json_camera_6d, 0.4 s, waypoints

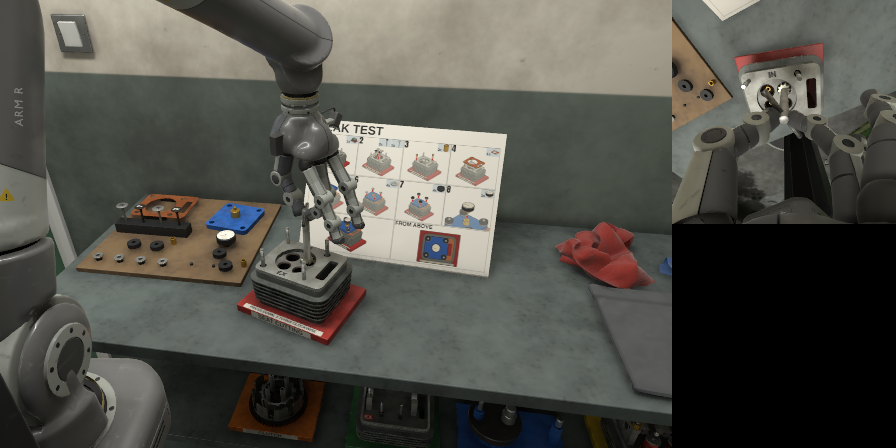R -55 -28 845, 1 86 52, 77 32 -55, 5, tips 0 -16 174, 30 95 177, 0 13 176, -30 99 175. Base. Camera 622, 0 -86 -52
{"arm": {"position": [-0.055, -0.028, 0.845], "rotation": [0.636, -0.401, 0.659, 0.771, 0.324, -0.547], "gripper": 0.005, "thumb": [0.000, -0.016, 0.174], "index": [0.030, 0.095, 0.177], "middle": [0.000, 0.013, 0.176], "ring": [-0.030, 0.099, 0.175]}, "base": [0.000, 0.000, 0.000]}

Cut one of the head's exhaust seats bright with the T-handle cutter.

{"arm": {"position": [-0.056, -0.029, 0.846], "rotation": [-0.135, -0.516, 0.846, 0.991, -0.076, 0.112], "gripper": 0.000, "thumb": [0.000, 0.019, 0.154], "index": [0.030, 0.094, 0.177], "middle": [0.000, -0.036, 0.142], "ring": [-0.030, 0.098, 0.175]}, "base": [0.000, 0.000, 0.000]}
